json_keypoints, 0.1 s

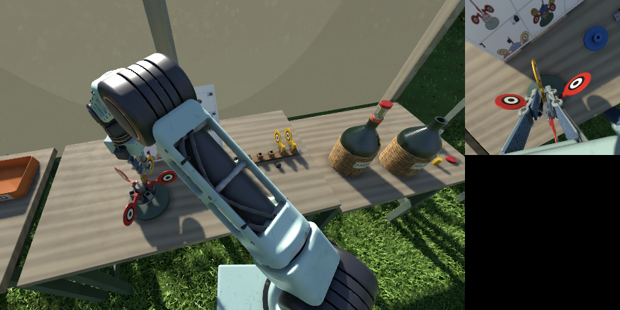R 443 461 150, 5 1 -100, -8 -100 -1, 18. Base. Camera -4 135 772, 63 0 -77, -1 -100 0
{"arm": {"points": [437.7, 459.8, 269.4, 444.8, 480.0, 149.8, 441.6, 442.2, 149.3]}, "base": [0.0, 0.0, 0.000]}

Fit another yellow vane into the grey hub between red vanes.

{"arm": {"points": [445.5, 441.3, 302.2, 451.8, 461.2, 182.5, 449.1, 423.3, 182.1]}}
